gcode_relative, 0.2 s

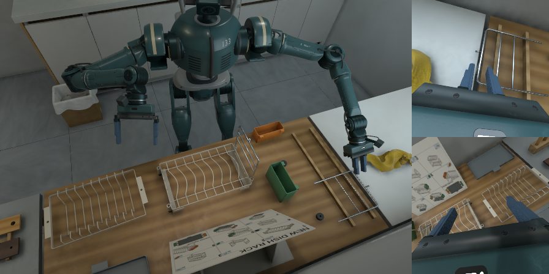R 462 -302 305, 70 -12 -70, -17 -98 0, 110. L 574 584 58, 68 12 -72, 17 -98 -1, 26. Base. Camera 953 -170 1000, -56 11 -82, 16 99 3

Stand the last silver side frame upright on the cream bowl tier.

T2 G91 G1 X9.2 Y0.8 Z-9.0 A-0.5 B0.1 C0.0 S26.0
